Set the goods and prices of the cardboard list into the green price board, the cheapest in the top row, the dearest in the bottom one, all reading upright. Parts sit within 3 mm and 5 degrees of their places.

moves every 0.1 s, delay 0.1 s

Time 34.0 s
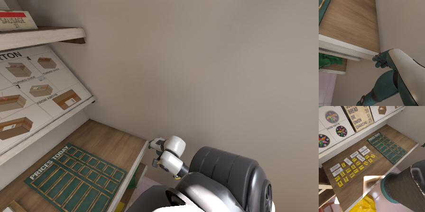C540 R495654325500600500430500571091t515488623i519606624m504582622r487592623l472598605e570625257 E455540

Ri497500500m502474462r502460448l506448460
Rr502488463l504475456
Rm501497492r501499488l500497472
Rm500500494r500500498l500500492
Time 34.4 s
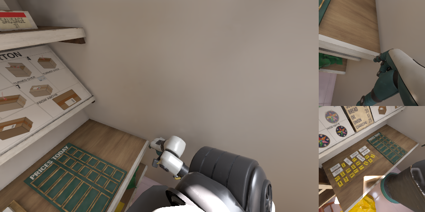C540 R495654325500600500430500571072t515488623i515605624m506544579r490540570l479538566e570625257 E455540

Rm500500496r500500498l501500498
Rr500500498l501500498 B500501504
Rr500500498 B499503512
Rr500500498 B498505521
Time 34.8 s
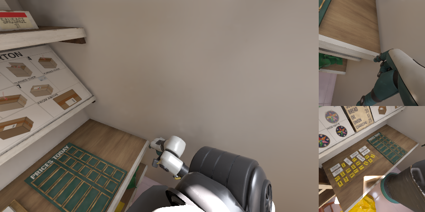C540 R495654325500600500430500571072t515488623i515605624m506543574r490540568l479538561e570625257 E455540

Rl500501499 B497507529
B496510538
B495512546
B494513553
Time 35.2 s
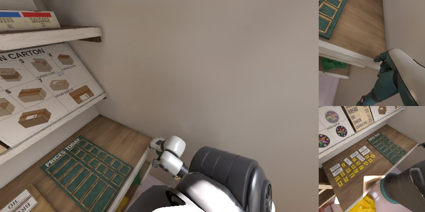C540 R494654325500600500430500571072t515488623i515605624m506543574r490540566l479539559e570625256 E455540

B493515560
B493516567
B492518572
B492519577
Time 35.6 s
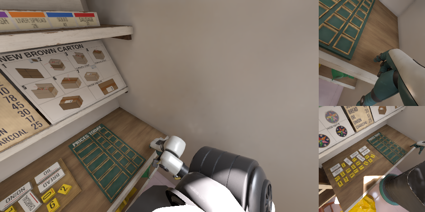C540 R495654325500600500430500571072t515488623i515605624m506543574r490540566l479539559e571625256 E455540

B491520581
B491520584
B490521586
B490521587
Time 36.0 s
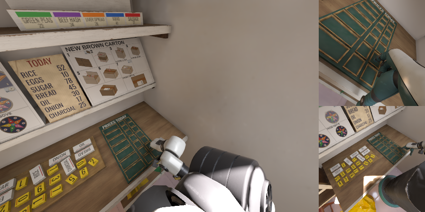C540 R495654325500600500430500571072t515488623i515605624m506543574r490540566l479539559e571625255 E455540

B490521588
B490521586
B490521586
B491520583
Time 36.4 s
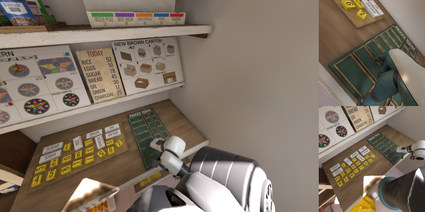C540 R495654325500600500430500571072t515488623i515605624m506543574r490540566l479539559e571625256 E455540

B491519579
B492519576
B492518571
B493516564
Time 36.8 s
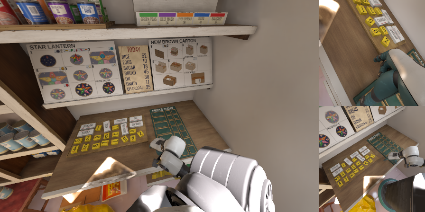C540 R495654325500600500430500571072t515488623i515605624m506543574r490540566l479539559e571625256 E455540

B494514559
B495512552
B495511544
B496509535
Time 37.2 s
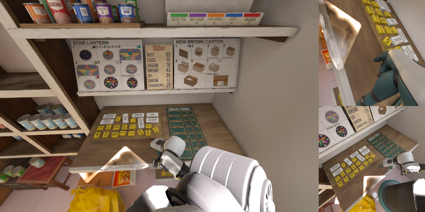C540 R495654325500600500430500571072t515488623i515605624m506543574r490540566l479539559e571625257 E455540

B497507527
B498505518
B499503510
hold
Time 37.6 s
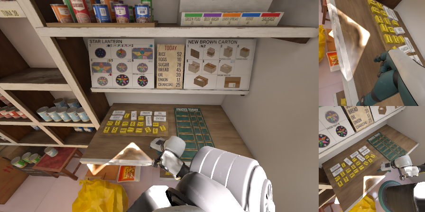C540 R495654325500600500430500571072t515488623i515605624m506543574r490540566l479539559e571625257 E455540

hold
hold
hold
hold
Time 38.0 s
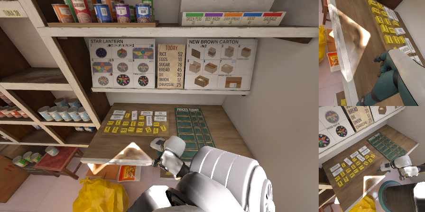C540 R495654325500600500430500571072t515488623i515605624m506543574r490540566l479539559e570625257 E455540

R491497507499504501500t500506501i500489501
R484495516497508503500t500512501i500484501
R476493528495514506500t500513501i500485501
R472492534495517507500t500513500i500487500
